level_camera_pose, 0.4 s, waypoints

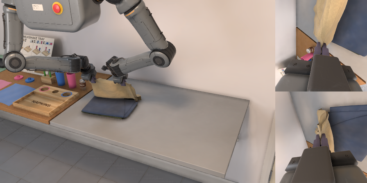R -117 727 1499, 16 82 56, -23 58 -78, 7. L -303 727 1555, 16 82 56, -23 58 -78, 7. Base. Camera 887, -2 46 89, 100 4 0
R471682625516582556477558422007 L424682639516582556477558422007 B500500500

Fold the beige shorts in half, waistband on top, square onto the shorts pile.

R470686620518576562478565427005 L423686634518576562479565427006
